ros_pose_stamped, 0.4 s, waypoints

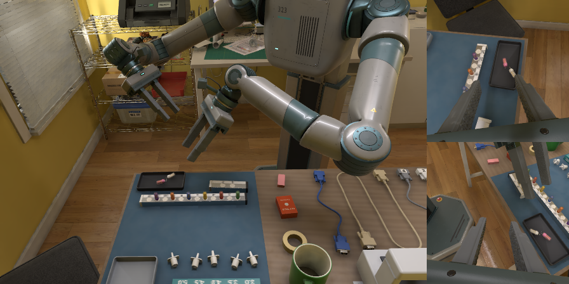R 532 -211 169, -15 70 -70, 99 16 -5, 41. L 597 -57 130, 53 -32 -78, -52 -85 0, 60. Camera 1030 465 670, -57 -55 -61, -67 74 -4
right_pose: {position: {x: 0.5322, y: -0.2115, z: 0.1692}, orientation: {x: -0.604, y: -0.697, z: -0.232, w: 0.308}}
right_gripper: {position: 0.0413}
left_pose: {position: {x: 0.5973, y: -0.0570, z: 0.1304}, orientation: {x: 0.909, y: -0.255, z: 0.316, w: 0.089}}
left_gripper: {position: 0.0596}

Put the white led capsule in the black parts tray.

right_pose: {position: {x: 0.5322, y: -0.2117, z: 0.1692}, orientation: {x: -0.604, y: -0.697, z: -0.232, w: 0.307}}
left_pose: {position: {x: 0.5826, y: -0.0490, z: 0.1475}, orientation: {x: 0.918, y: -0.257, z: 0.290, w: 0.082}}
